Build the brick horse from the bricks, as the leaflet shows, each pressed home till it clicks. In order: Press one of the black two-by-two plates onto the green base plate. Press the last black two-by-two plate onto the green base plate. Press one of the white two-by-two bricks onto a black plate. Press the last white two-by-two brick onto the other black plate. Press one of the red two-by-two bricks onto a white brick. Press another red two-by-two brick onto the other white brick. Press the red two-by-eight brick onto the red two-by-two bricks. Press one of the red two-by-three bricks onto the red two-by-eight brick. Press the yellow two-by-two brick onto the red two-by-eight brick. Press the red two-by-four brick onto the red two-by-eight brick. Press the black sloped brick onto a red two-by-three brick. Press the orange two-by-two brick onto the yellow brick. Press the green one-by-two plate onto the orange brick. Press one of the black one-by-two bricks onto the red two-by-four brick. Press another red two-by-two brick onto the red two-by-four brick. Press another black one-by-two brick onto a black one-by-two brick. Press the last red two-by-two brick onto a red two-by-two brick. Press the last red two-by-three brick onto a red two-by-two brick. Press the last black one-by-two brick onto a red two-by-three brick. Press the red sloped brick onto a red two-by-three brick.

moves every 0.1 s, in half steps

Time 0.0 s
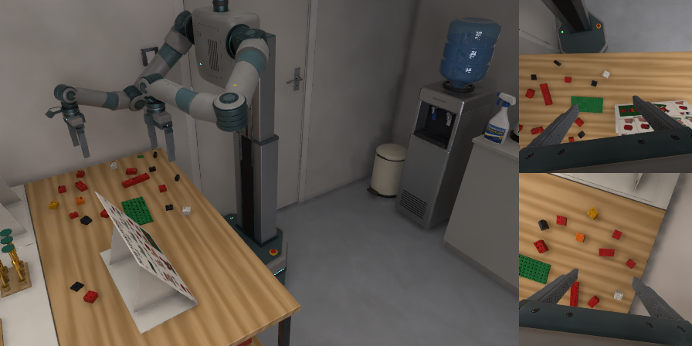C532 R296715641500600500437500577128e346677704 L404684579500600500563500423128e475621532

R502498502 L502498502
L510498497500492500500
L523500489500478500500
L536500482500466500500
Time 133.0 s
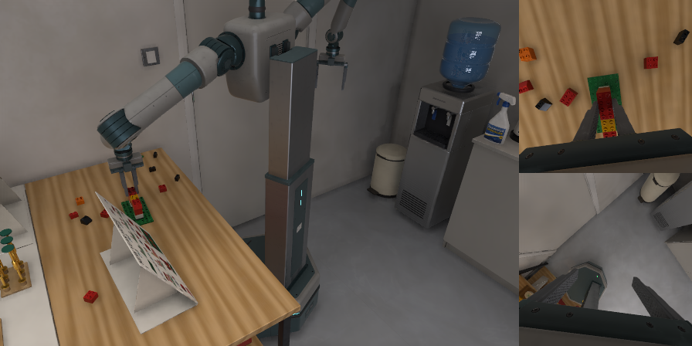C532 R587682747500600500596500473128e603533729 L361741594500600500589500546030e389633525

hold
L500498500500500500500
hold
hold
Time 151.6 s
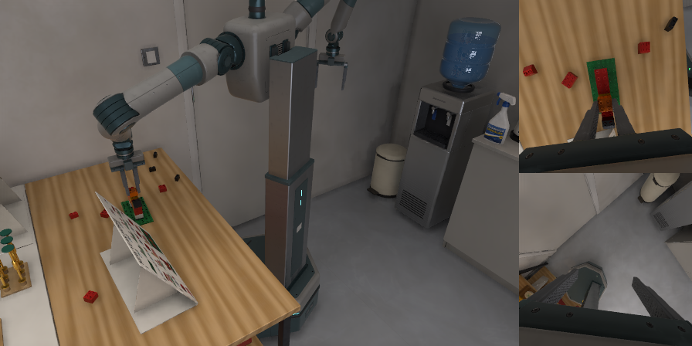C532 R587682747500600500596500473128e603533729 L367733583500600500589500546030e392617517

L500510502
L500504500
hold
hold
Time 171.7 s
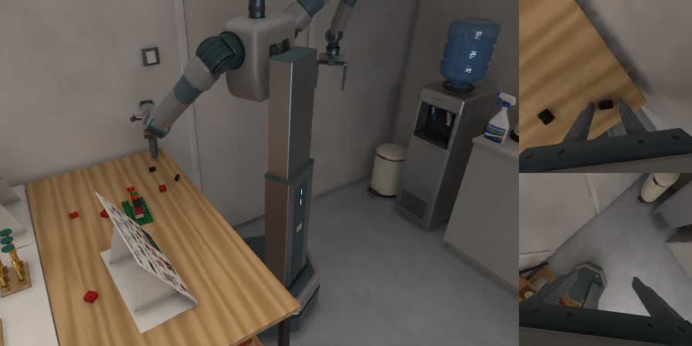C532 R587682748500600500596500473128e603533729 L358758707500600500495500600054e389677629

hold
L500498498500500500460
L500498498500500500460
L500498498500500500461
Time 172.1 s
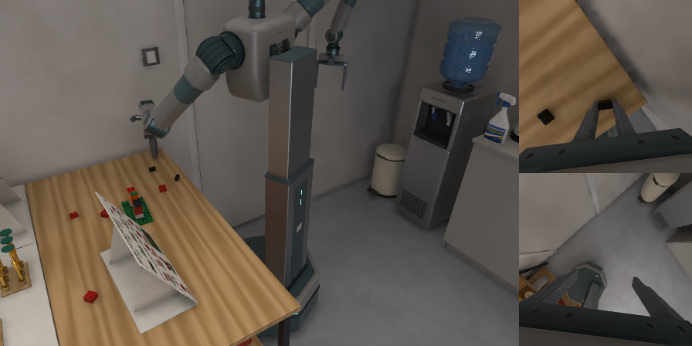C532 R587682748500600500596500473128e603533729 L358758707500600500495500600030e389677630

hold
L502494496
L501472494
L502448486500502500500e491500477
L502436464500506500500
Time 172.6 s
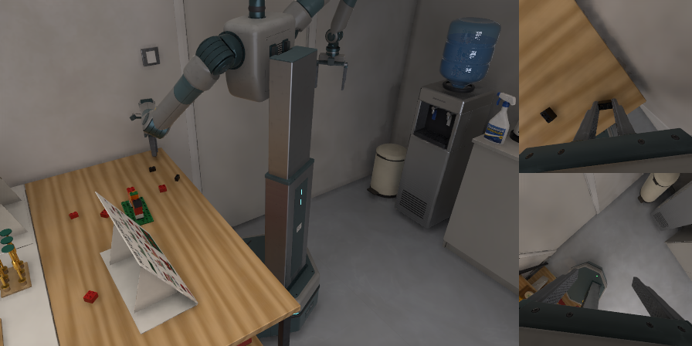C532 R587682748500600500596500473128e603533729 L358755707500600500495500600030e388677628

L504438435500514500500
L505444405500522500500
L504446383500532500500
L507448372500538498500
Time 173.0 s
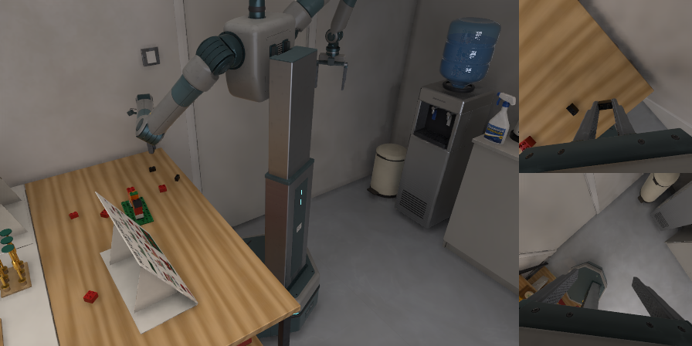C532 R587682748500600500596500473128e603533729 L359746696499600500504500600030e385677612

L508448366500540498500
L508450366500540498500
L508454364498540498500
L508456364498542498500
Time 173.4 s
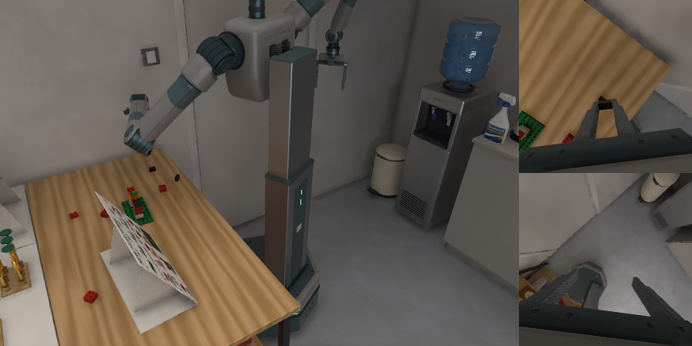C532 R587682748500600500596500473128e603533729 L359737675499600501526499596030e381673589

L508460364498542498500
L508464362500542498500
L508466362500542498500
L508470360500542498500
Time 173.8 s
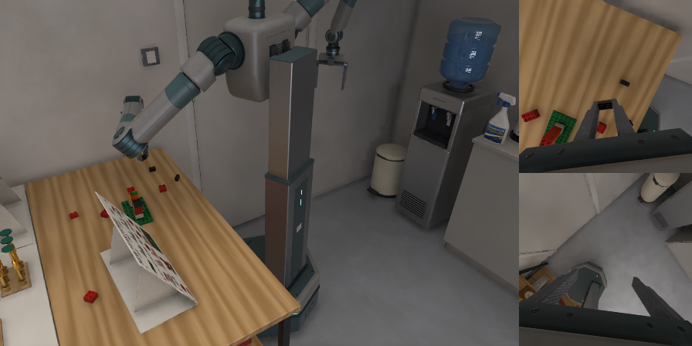C532 R587682748500600500596500473128e603533729 L360730649499600501551500586030e379664566

L508472362500542498500
L508476360498542498500
L510480360498542498500
L510484360500542498500
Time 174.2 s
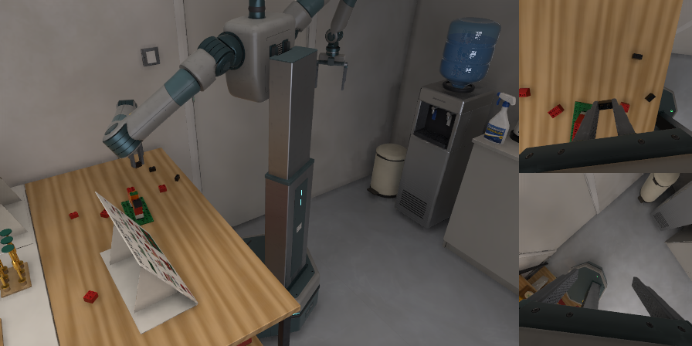C532 R587682748500600500596500473128e603533729 L361726626500600500571500570030e382651544

L510486362500542500500
L508488364500540500500
L509490370500536500500
L507498390500526498500
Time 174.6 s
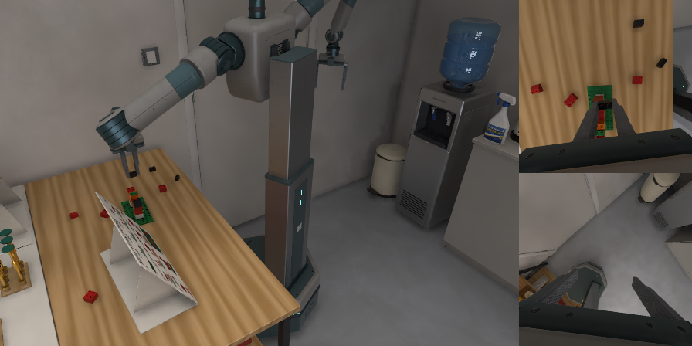C532 R587682747500600500596500473128e603533729 L362725603500600500586500552030e387632526

L504506417
L502514451500506500500
L501516476
hold
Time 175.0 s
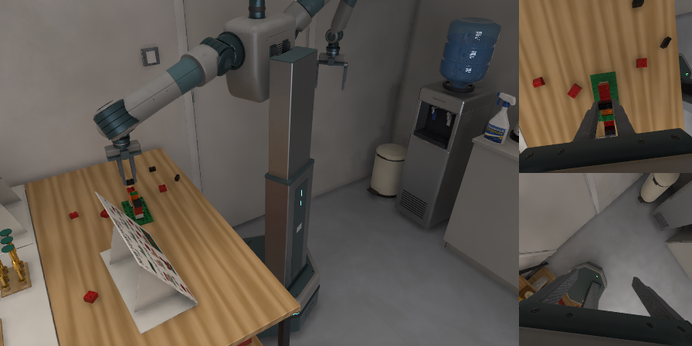C532 R587682747500600500596500473128e603533729 L362726592500600500589500546030e390623521

hold
hold
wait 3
L502500502
L502500504
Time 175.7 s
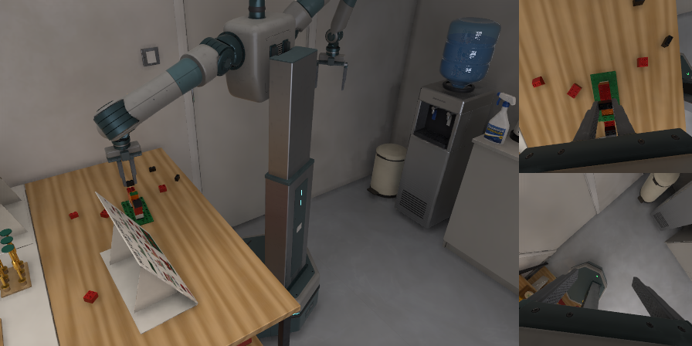C532 R587682747500600500596500473128e603533729 L362727592500600500589500546030e390623521

hold
hold
hold
L500512500
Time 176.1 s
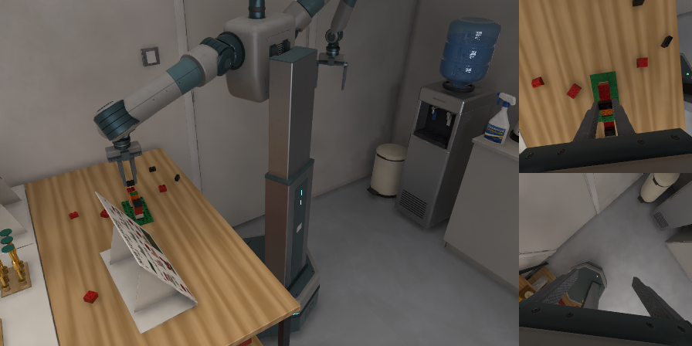C532 R587682747500600500596500473128e603533729 L362727593500600500589500546030e390624521

L500526502
L502536502
L500534502
L500522500
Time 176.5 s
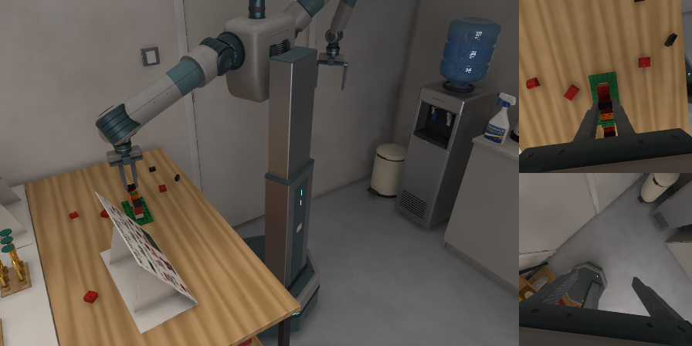C532 R587682747500600500596500473128e603533729 L362733593500600500589500546030e390627522

L500512500
hold
hold
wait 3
L500500498
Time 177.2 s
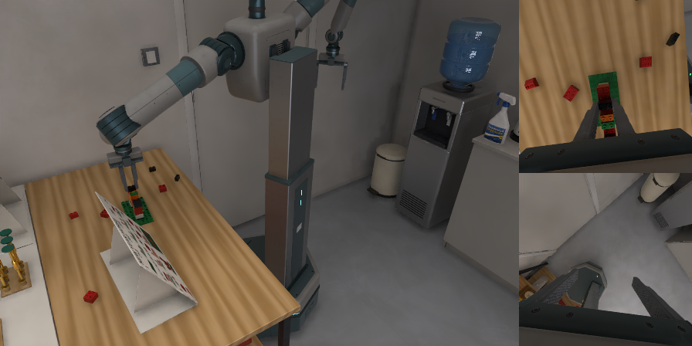C532 R587682747500600500596500473128e603533729 L362734593500600500589500546030e390628522

L500502498
L500504498
L502504498
L502506500
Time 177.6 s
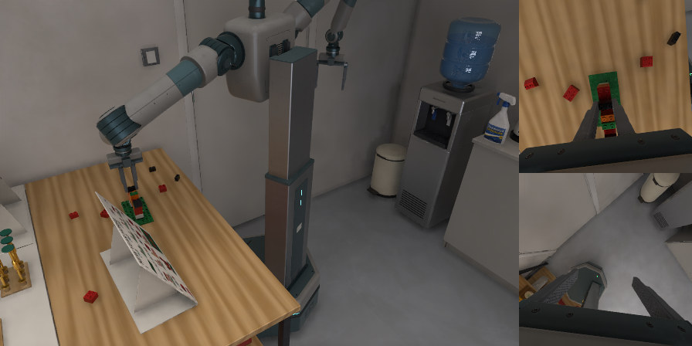C532 R587682747500600500596500473128e603533729 L362735592500600500589500546030e390629522

L502508500
L502512500
L502514500
hold
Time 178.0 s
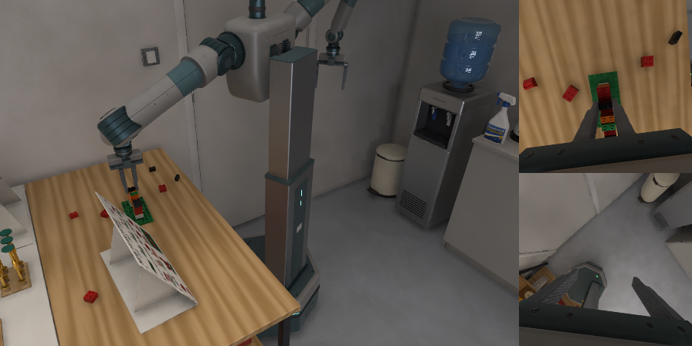C532 R588682747500600500596500473128e603533729 L362736592500600500589500546030e390629522

hold
L502504500
L502500500
hold
hold
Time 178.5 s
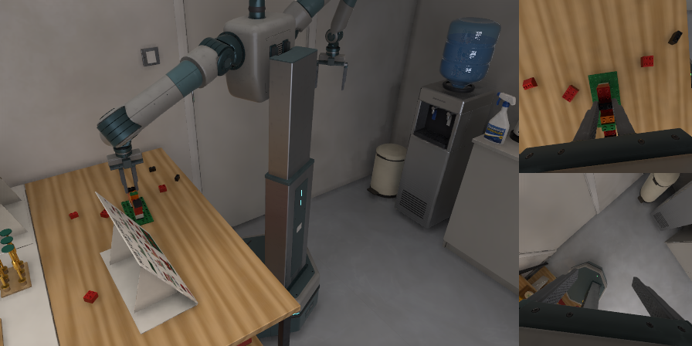C532 R587682747500600500596500473128e603533729 L362736592500600500589500546030e390629522

hold
L502500500500500500514
L502500500500500500513
hold
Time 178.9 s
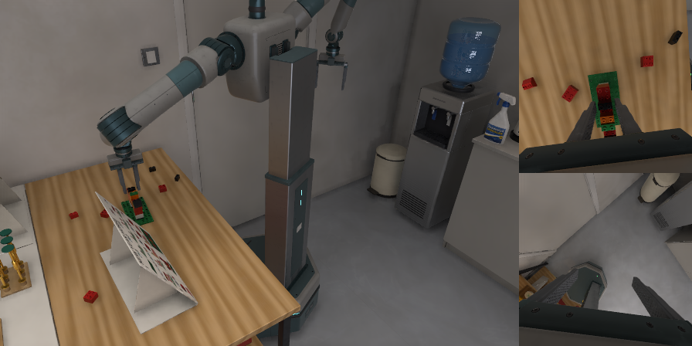C532 R587682747500600500596500473128e603533729 L362736592500600500589500546043e390630522

L500498500
L500494500
L500474502
L502454504
L512450517
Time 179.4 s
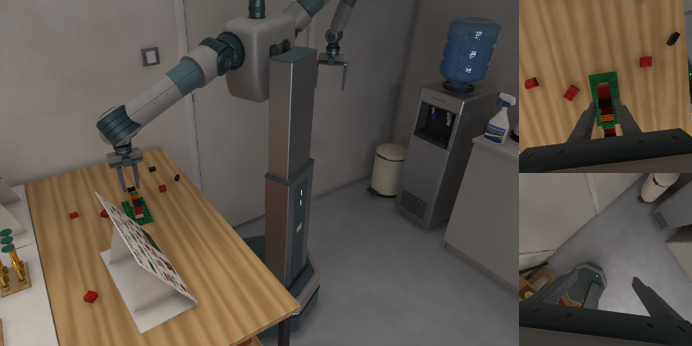C532 R587681747500600500596500473128e603533729 L362733593500600500589500546043e390628522

L520460532
L535490556500502498500
L545518573500504498511
L552546584
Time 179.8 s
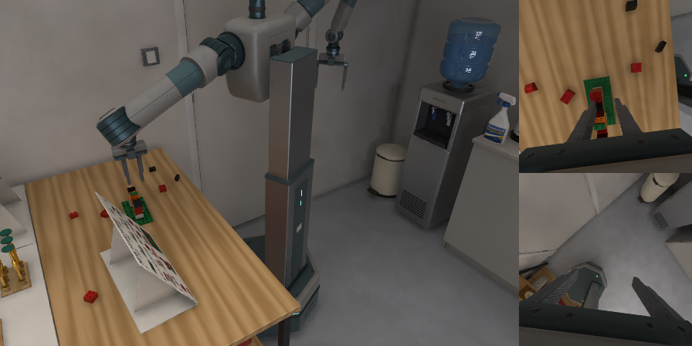C532 R588682747500600500596500473128e603533729 L367730600500600500589499545045e389632524

L553560588500504500500
L553568588500504502500
L553572586500506502500
L552572584
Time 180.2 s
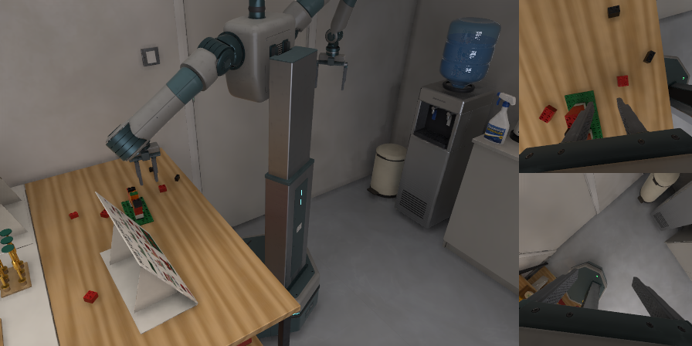C532 R587682747500600500596500473128e603533729 L376741615500600500590500543054e390650534

L548568579500504500500
L540556566
L530542549500502500500
L518524530
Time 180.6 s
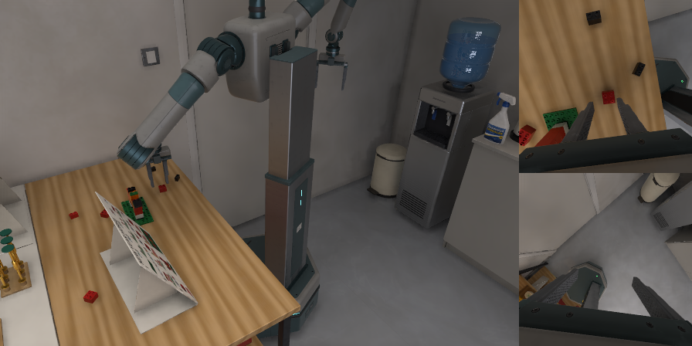C532 R587682748500600500596500473128e603533729 L383751627500600500591500542054e392663545

hold
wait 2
L502500498
hold
L502500498
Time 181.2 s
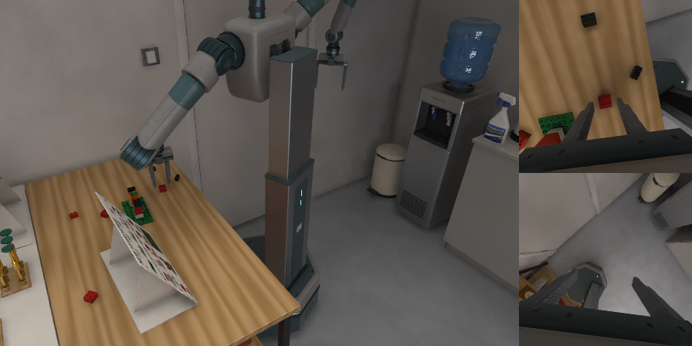C532 R587682748500600500596500473128e603533729 L384752628500600500591500541054e392665546

L502500498
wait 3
L500516498
L500530498
L500534498
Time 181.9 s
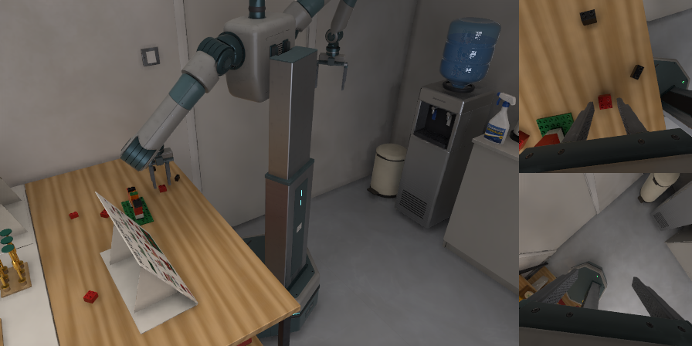C532 R587682748500600500596500473128e603533729 L384755628500600500591500541054e393666547

L500526498
L500514498
hold
hold
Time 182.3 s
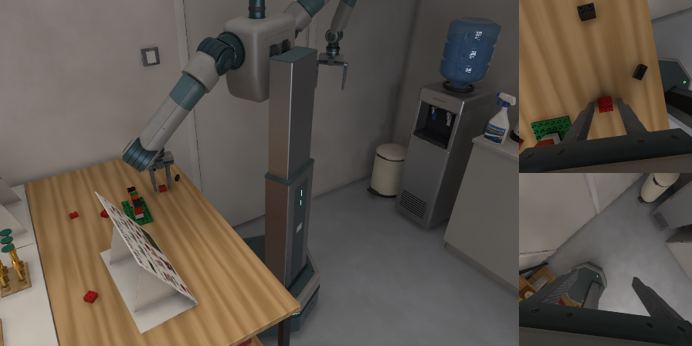C532 R587682748500600500596500473128e603533729 L384758628500600500591500541054e394667547

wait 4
L500498500
hold
hold
L500500500500500500460
L500500500500500500460
L500500498500500500460
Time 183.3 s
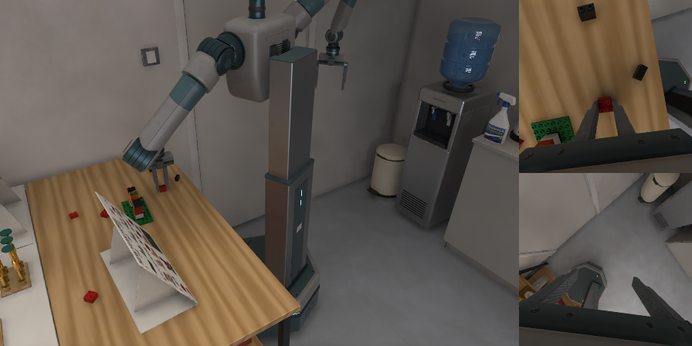C532 R587682748500600500596500473128e603533729 L384758628500600500591500541030e394667547

L500498498500500500490
L500484498500500500490
L498460496500500500490
L488436485
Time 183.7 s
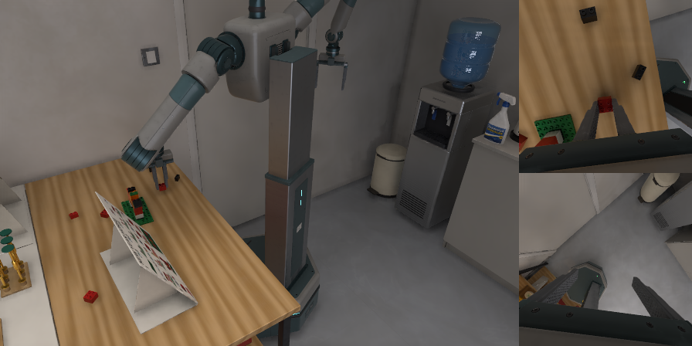C532 R587682748500600500596500473128e603533729 L384755628500600500591500541030e393666547

L476422467
L460418448500498500500
L448416434500496500500
L440418422
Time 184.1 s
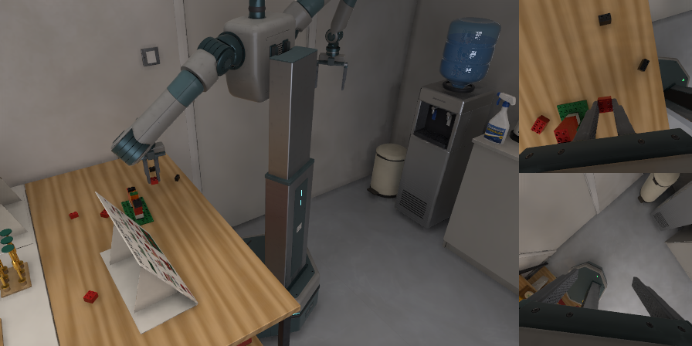C532 R587682748500600500596500473128e603533729 L377741619500600500591500542030e390656539

L436422417500496500500
L436426415500496500500
L434432415500494500500
L438444423
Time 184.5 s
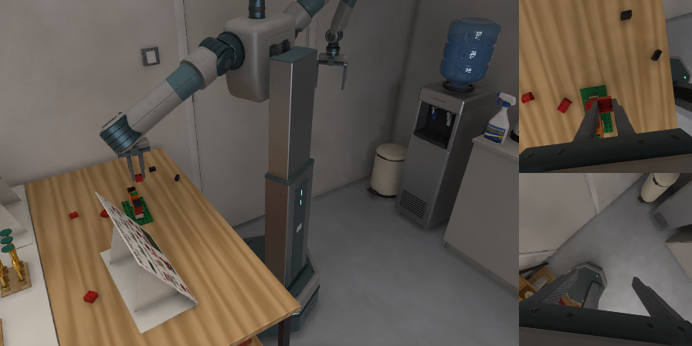C532 R587682747500600500596500473128e603533729 L367730607500600500590500544030e388639529

L448462436
L464482454498498500500
L481500474
L493508489
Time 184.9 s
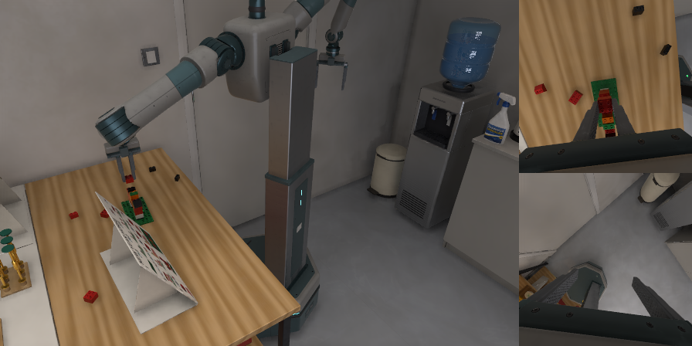C532 R587682747500600500596500473128e603533729 L359726598500600500589500546030e388630524

hold
hold
L502500500
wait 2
L502518502502500500500
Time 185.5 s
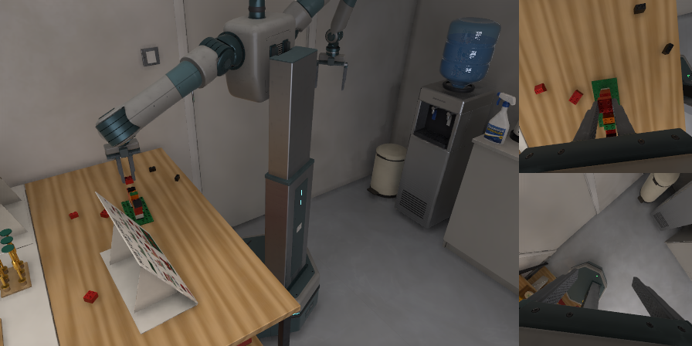C532 R587682747500600500596500473128e603533729 L359727598500600499589500546030e388630524

L502534502
L504540500
L503532496
L502520496
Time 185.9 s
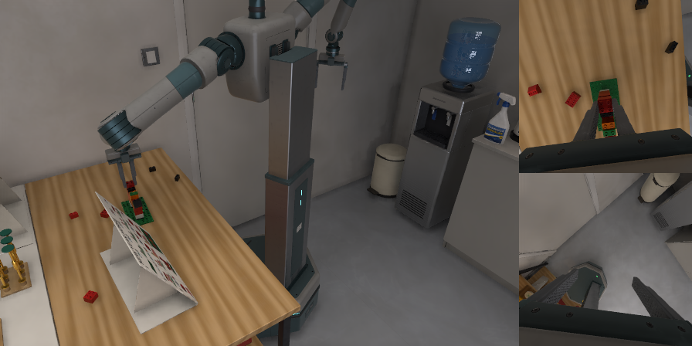C532 R587682747500600500596500473128e603533729 L359733598500600500589500546030e389633525

L502512498
hold
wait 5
L500498498
L500500498
